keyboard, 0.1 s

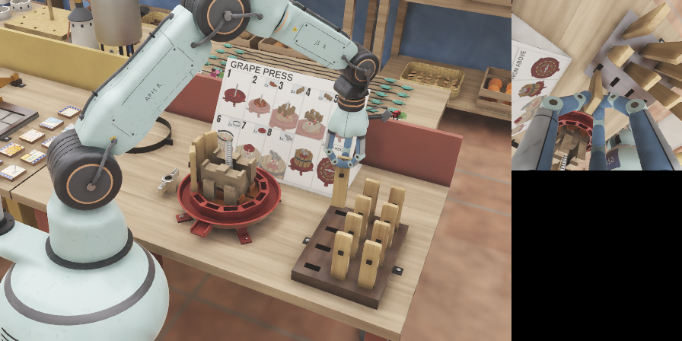R 221 758 1114, 0 100 0, -30 0 -95, 7, tips 0 -17 146, 6 7 143, -5 7 143. Base. Camera 946, 1 58 82, 100 -2 0

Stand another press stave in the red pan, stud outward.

> a11 r3 w10 q9 x4
